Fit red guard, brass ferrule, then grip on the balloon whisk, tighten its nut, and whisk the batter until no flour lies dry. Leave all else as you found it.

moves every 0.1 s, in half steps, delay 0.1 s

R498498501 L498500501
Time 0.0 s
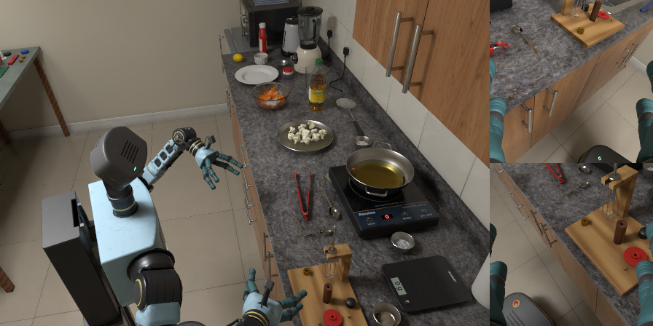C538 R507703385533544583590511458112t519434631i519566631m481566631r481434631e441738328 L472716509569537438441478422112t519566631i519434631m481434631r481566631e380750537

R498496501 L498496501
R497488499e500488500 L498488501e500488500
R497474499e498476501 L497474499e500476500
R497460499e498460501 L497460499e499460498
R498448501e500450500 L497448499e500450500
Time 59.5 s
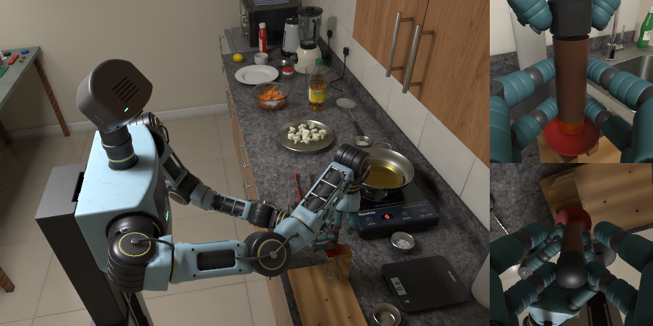C538 R556699432500600500485500401036t519474631i519526631m481519629r481481629e501666384 L551714433590500457457500410016t519516630i519483631m481484630r481517630e435717496

R496498501500494500500t500498500i500502500m500497498r500504498
R498498505500468500500m500498499r500502498
R498496511500434500500m500499500r500501499
R495496517500398500500m500501500r500499500
R490498520500370500500m500502501r500498501
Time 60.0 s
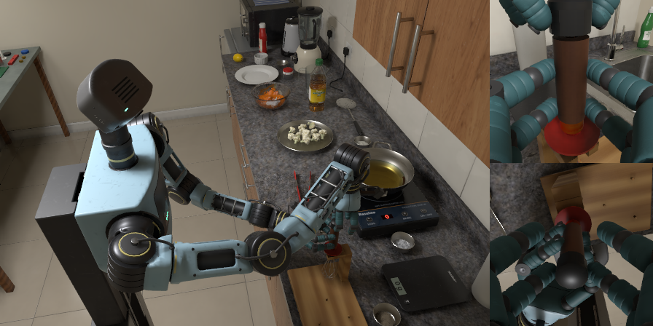C538 R556699433500600500500500400039t519472631i519528631m481520629r481480628e501665384 L550714433590500457457500410016t519516630i519483631m481484630r481517630e435717496

R486498520500354500500m500503501r500497501
R483500519500348500500m500504501r500495501e504484499
R479500514500346500500m500504501r500494502
R476500511500346500500m500504501 Li500534479m500535479r500466480
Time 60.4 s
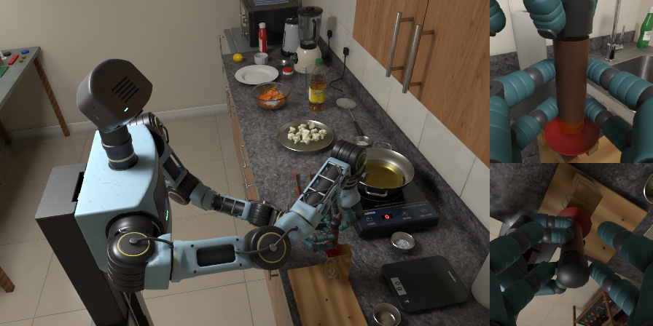C538 R555699436500600499569500428040t519472631i519528631m481523630r481477629e502663385 L550714433590500457457500410016t519516630i519483630m481484630r481517630e435717496

R474498505501344502500m500503501r500497501
R473498501501344502500
R475498494501344502500
R475500490500344500500m500501500
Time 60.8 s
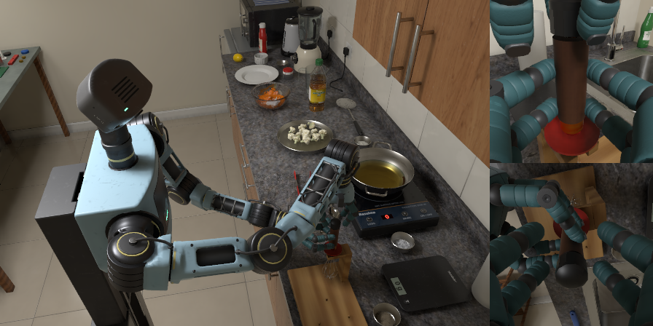C538 R551699438500600499600500507040t519472631i519528631m481527631r481473631e502663382 L550714433590500457457500410016t519516630i519483630m481484630r481517630e435717496

R478500485500346500500
R481500481500346500500e505494466
R484500480498346501500e505492471
R490498478498344501500e505486471
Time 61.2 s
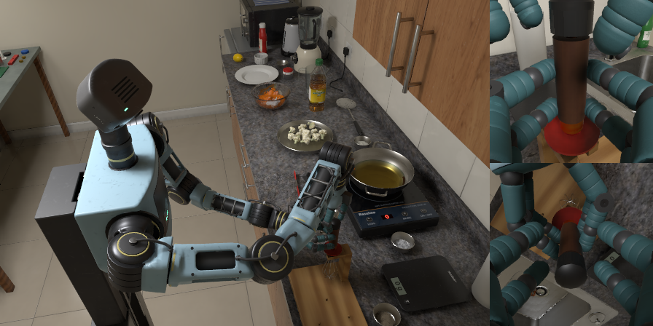C538 R548699436501600500558499581040t519472631i519528631m481528631r481472631e503664376 L550714433590500457457500410016t519516630i519483630m481484630r481517630e435717496

R496498476498344501500
R502498476498344501500
R507500476500344500500
R512500479500346500500
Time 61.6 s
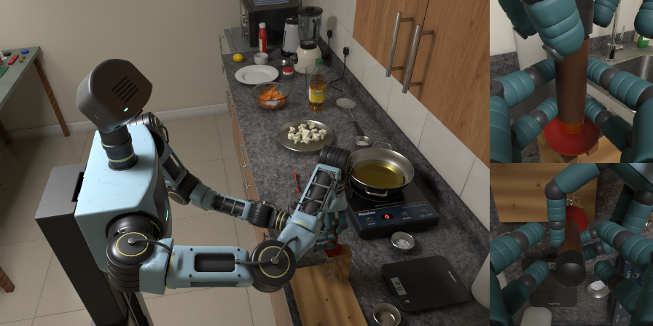C538 R547699432501600500474500597040t519472631i519528631m481528631r481472631e503662371 L550714433590500457457500410016t519516630i519483630m481484630r481517630e435717496

R515498482500346500500
R519498487498344501500
R520500491498344501500
R520500497500346500500t500501500
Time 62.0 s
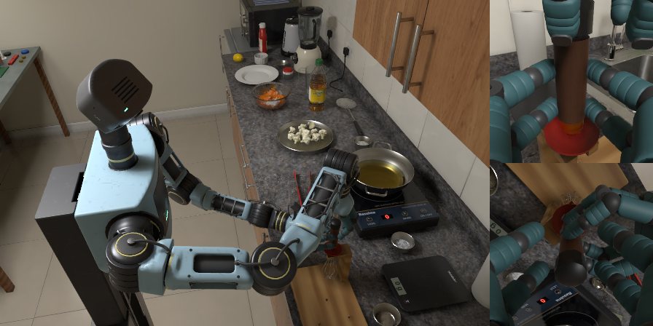C538 R550699429500600501409500542040t519472631i519528631m481528631r481472631e504660369 L550714433590500457457500410016t519516630i519483630m481484630r481517630e435717496

R520498502500362500500t500507499i500490498m500489498r500510498e501478515
R515498505499384498500t500505500i500495500m500495500r500504500
R510498503499422498500t500504499i500494499m500494499r500506499
Rt500515495i500478492m500479492r500522492
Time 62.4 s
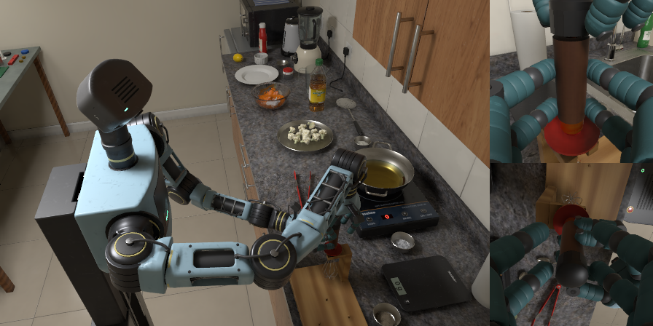C538 R553699429499600500407499464030t519476631i519523630m481522630r481477630e504657371 L550714433590500457457500410016t519516630i519483630m481484630r481517630e435717496

Rt500504501i500497501m500497501r500503501
Rt500501502i500500502m500503502r500496502
Rt500501500i500496500m500489497r500510497 Lt500479491r501466479
R498500501t500515493i500477488m500472487r500528487
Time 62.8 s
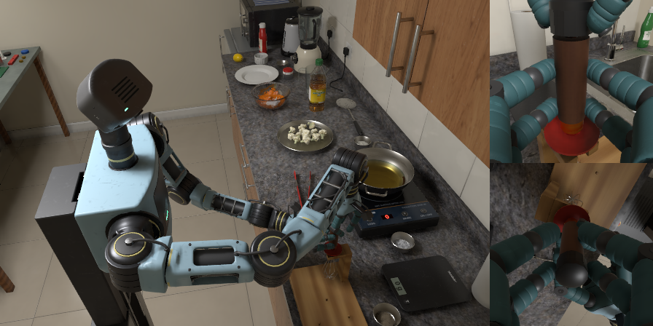C538 R554699429500600500415500448016t519483630i519515630m481520631r481480631e504656372 L550714433590500457457500410016t519516630i519483630m481484630r481517630e435717496

Rt500520490i500470482m500466481r500534481
Rt500511495i500483490m500472486r500528486
Rt500491505i500516507m500499501r500500501
Rt500490505
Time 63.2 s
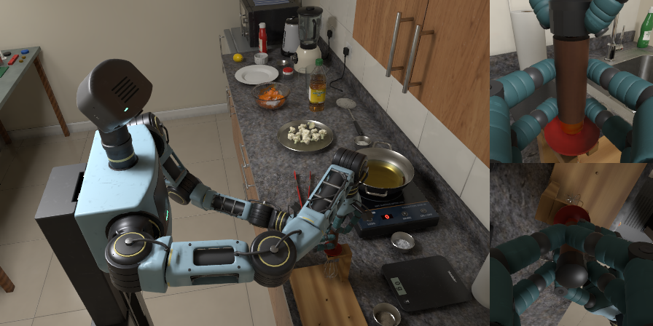C538 R554699429500600500415500448000t519491626i519502624m481518630r481482630e504656372 L550714433590500457457500410016t519516630i519484630m481484630r481517630e435717496

Lt500480491i501533480m501534480r501467480
Rr500503501
Rt500499500m500497500
Rt500501500i500501500m500496500
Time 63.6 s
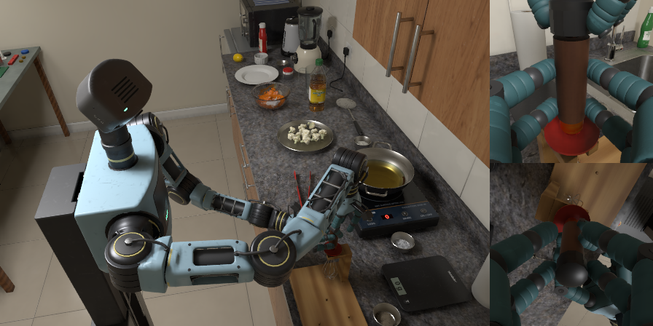C538 R554699429500600500415500448019t519482631i519517631m481520632r481480632e504656372 L550714433590500457457500410017t519516630i519484630m481484630r481517630e435717496

R496500499500516500500t500501500r500504500
R490500497500548500500m500495499r500504499
R483500495500586500500
R478502497500618500500r500505498
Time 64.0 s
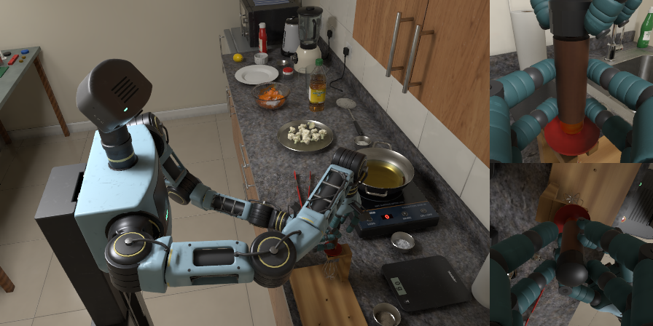C538 R553699429500600500408500460019t519483631i519518631m481520632r481481633e504657372 L550714433590500457457500410017t519516630i519484630m481484630r481517630e435717496

R475502500500640500500m500494498
R474500505500650500500r500505498
R475500509500654500500m500494498r500506498e497514497
R477500514500656500500m500494498e498512505
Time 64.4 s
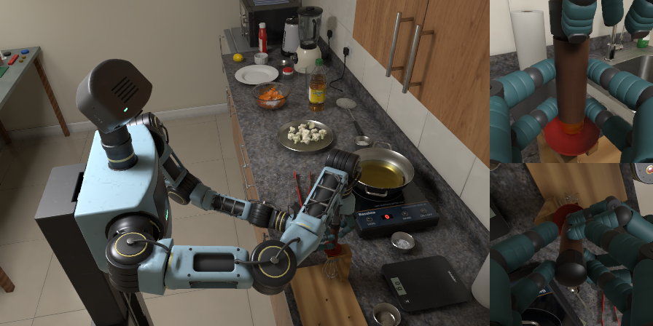C538 R550699429500600500407500536019t519483631i519518631m481519632r481480632e504660369 L550714433590500457457500410017t519516630i519484630m481484630r481517630e435717496

R481500517500656500500r500507497e500506513
R485500522500656500500m500494498
R492500524500656500500m500493498r500508497
R496500525500656500500
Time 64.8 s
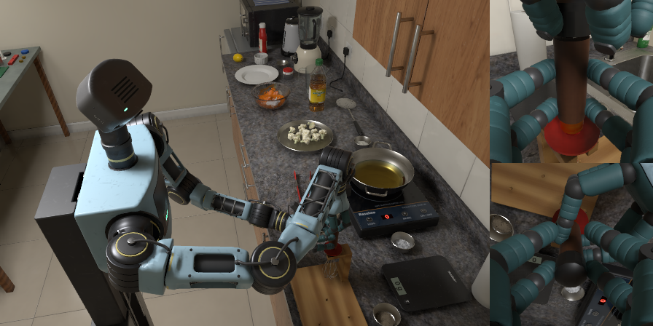C538 R547699432501600500468501595019t519483631i519518631m481519632r481480631e503661370 L550714433590500457457500410017t519516630i519484630m481484630r481517630e435717496

R502500523502656499500m500493497
R504500524502656499500r500509497
R510500522502656499500
R515498518500654500500r500510497
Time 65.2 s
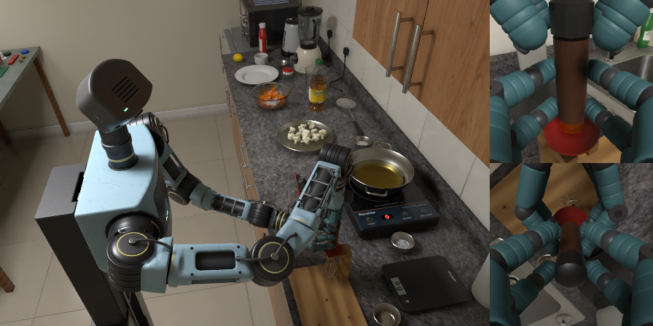C538 R547699435500600499553500585019t519483631i519518631m481519631r481480631e503663376 L550714433590500457457500410017t519516630i519484630m481484630r481517630e435717496

R517498513500654500500
R520500508500654500500m500492498r500510497e496494531
R520500503501656497500e498494524
R522500496499656498500r500511497e497492520
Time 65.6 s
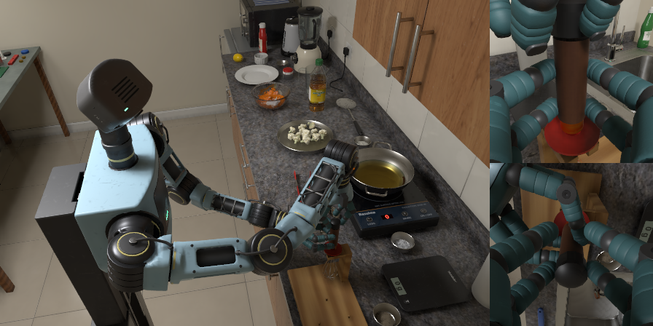C538 R551699438499600499599501514019t519483631i519518631m481519631r481481631e502663382 L550714433590500457457500410016t519516630i519484630m481484630r481517630e435717496

R521498493499656498500m500491498
R519500487500656500500
R516500484499656498500r500511497
R510500480499656498500m500490497
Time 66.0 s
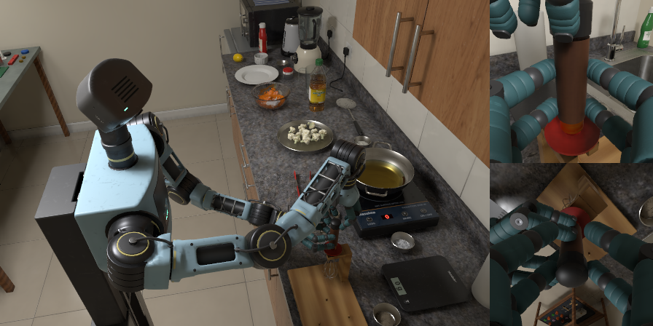C538 R555699436499600500574501432019t519483631i519518631m481519631r481482631e502663385 L550714433590500457457500410017t519516630i519484630m481484630r481517630e435716496

R505500479499646498500m500489497
R502500480500630500500
R501500485500598500500r500511496
R499500490500558500500m500488497e500504494
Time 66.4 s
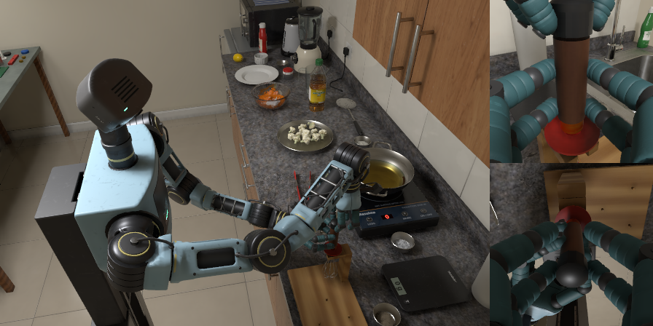C538 R556699433499600500503500400019t519483631i519518631m481520632r481482631e501665384 L550714433590500457457500410017t519516630i519484630m481484630r481517630e435716496

Rm500488496e502498495
hold
Rt500491500i500509500m500497497r500502497
Rm500499497r500500497
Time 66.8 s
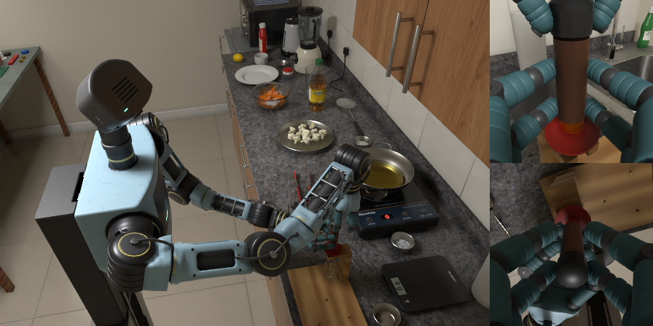C538 R556699432499600500485500401019t519482631i519518631m481519631r481482631e501666383 L550714433590500457457500410017t519516630i519484630m481484630r481517630e435717496

Rm500500498r500499498
Rm500500499r500498499
Rm500501500r500497500
Rm500502500r500496501
R497498503500484500500t500498500i500502500m500505500r500494501
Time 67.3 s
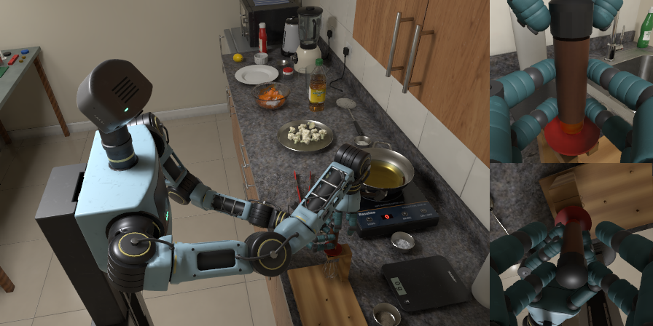C538 R556699432499600500485500401036t519474631i519526631m481521630r481479629e501666383 L550714433590500457457500410016t519516630i519484630m481484630r481517630e435717496

R497500510500452500500m500506501r500494501
R496500514500416500500r500496501
R494500519500382500500m500503501
R490498520500360500500
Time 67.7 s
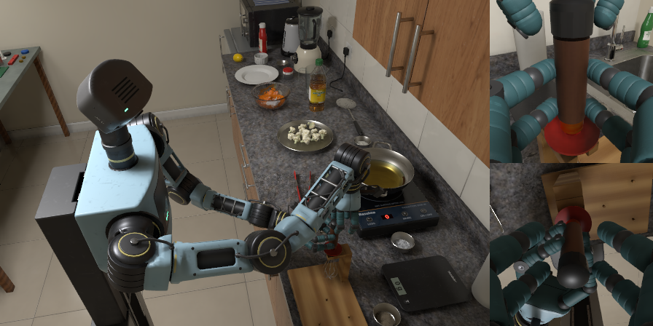C538 R556699433499600500506500400039t519472631i519528631m481526630r481473631e501665384 L550714433590500457457500410016t519516630i519484630m481484630r481517630e435717496

R486498520500350500500
R481498517502346499500e502490495
R477498512502346499500e504494486
R475498507502344499500
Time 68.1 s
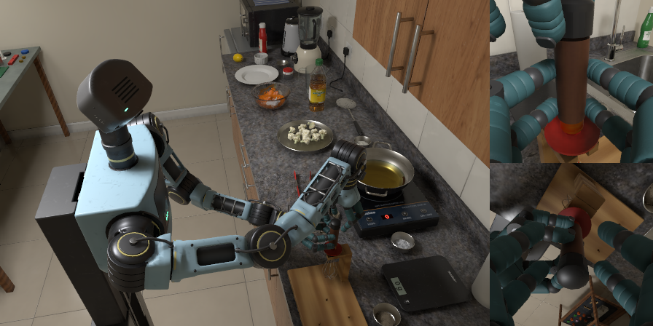C538 R554699437499600499577500436040t519472631i519528631m481528631r481472631e502663385 L550714433590500457457500410016t519516630i519484630m481484630r481517630e435717496

R473500503500344500500
R473500497500344500500
R473500495498346501500
R476500487498346501500
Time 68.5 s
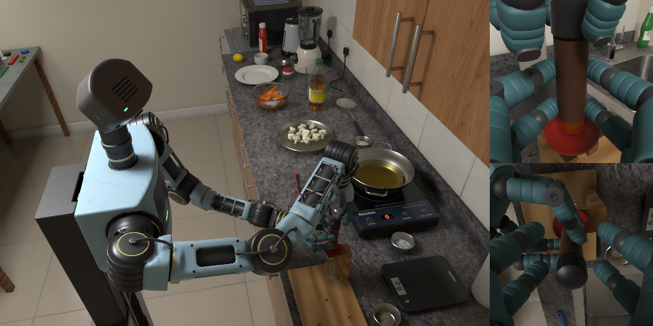C538 R551699438501600500598500519040t519472631i519528631m481528631r481472631e502663381 L550714433590500457457500410016t519516630i519484630m481484630r481517630e435717496

R479498484498346501500 Lt499480491i501533480m501534479r501466479
R484498478499344503500e503494465
R488498477501344502500e504488464
R491500475499344503500
